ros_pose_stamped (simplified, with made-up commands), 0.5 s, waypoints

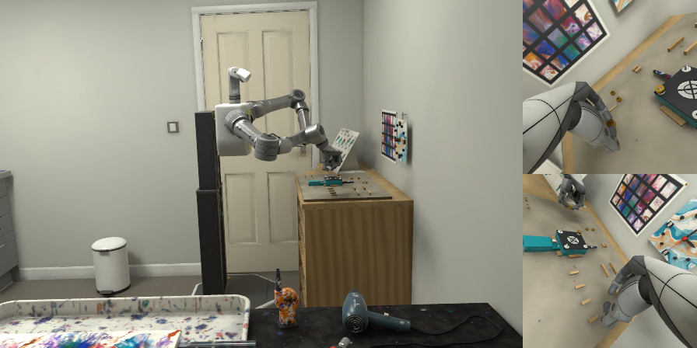R 549 -246 1024, 0 0 -100, 80 59 0, 6, tips 17 35 122, 18 67 124, 7 47 80, -10 44 71. L 615 161 970, 0 0 -100, -99 12 0, 3, tips 17 -37 122, 19 -64 124, 7 -48 68, -11 -46 61. Base. Camera 313 -2492 1437, -5 98 -18, 100 4 -4
right_pose: {position: {x: 0.5488, y: -0.2462, z: 1.0238}, orientation: {x: 0.450, y: 0.893, z: -0.001, w: 0.001}}
right_gripper: {position: 0.0063}
right_thumb: {thumb_x: 0.0170, thumb_y: 0.0346, thumb_z: 0.1222}
right_index: {index_x: 0.0184, index_y: 0.0670, index_z: 0.1240}
right_middle: {middle_x: 0.0066, middle_y: 0.0471, middle_z: 0.0799}
right_ring: {ring_x: -0.0105, ring_y: 0.0439, ring_z: 0.0714}
left_pose: {position: {x: 0.6153, y: 0.1607, z: 0.9703}, orientation: {x: -0.665, y: 0.747, z: -0.002, w: 0.002}}
left_gripper: {position: 0.0031}
left_thumb: {thumb_x: 0.0174, thumb_y: -0.0368, thumb_z: 0.1220}
left_index: {index_x: 0.0189, index_y: -0.0643, index_z: 0.1235}
left_middle: {middle_x: 0.0072, middle_y: -0.0479, middle_z: 0.0679}
left_ring: {ring_x: -0.0106, ring_y: -0.0458, ring_z: 0.0607}
base: {forward: 0.0000, left: 0.0000, turn_left: 0.000}

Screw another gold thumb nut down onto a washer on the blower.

right_pose: {position: {x: 0.5487, y: -0.2473, z: 1.0238}, orientation: {x: 0.450, y: 0.893, z: 0.000, w: 0.001}}
right_gripper: {position: 0.0061}
right_thumb: {thumb_x: 0.0166, thumb_y: 0.0351, thumb_z: 0.1222}
right_index: {index_x: 0.0183, index_y: 0.0666, index_z: 0.1238}
right_middle: {middle_x: 0.0066, middle_y: 0.0474, middle_z: 0.0801}
right_ring: {ring_x: -0.0105, ring_y: 0.0439, ring_z: 0.0706}
left_pose: {position: {x: 0.5597, y: 0.0502, z: 0.9681}, orientation: {x: -0.764, y: 0.645, z: -0.001, w: 0.003}}
left_gripper: {position: 0.0000}
left_thumb: {thumb_x: 0.0174, thumb_y: -0.0439, thumb_z: 0.1199}
left_index: {index_x: 0.0204, index_y: -0.0571, index_z: 0.1203}
left_middle: {middle_x: 0.0072, middle_y: -0.0479, middle_z: 0.0678}
left_ring: {ring_x: -0.0106, ring_y: -0.0459, ring_z: 0.0606}
base: {forward: -0.0001, left: 0.0000, turn_left: 0.000}
